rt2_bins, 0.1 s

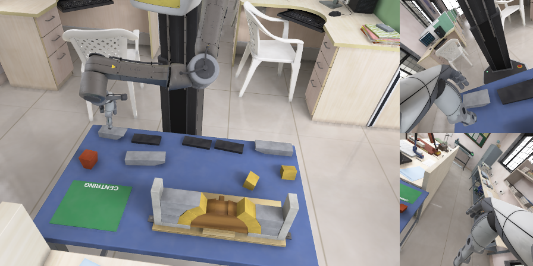R 488 -377 495, 0 0 -100, 100 0 0, 104, tips 9 -10 133, 25 112 135, 7 113 135, -11 113 131. L 479 -10 115, 0 0 -100, 84 55 0, 69, tips 12 -8 134, 25 -94 136, 7 -93 136, -11 -44 71. Base. Camera 1141 606 799, -70 -27 -66, -39 92 4

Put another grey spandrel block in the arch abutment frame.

0 128 128 128 128 128 128 0 128 128 128 128 128 128 128 128 128 128 128 128 124 121 117 128 128 110 84 128 128 128 128 128 128 128 128 128 128 128 128 128 128 128
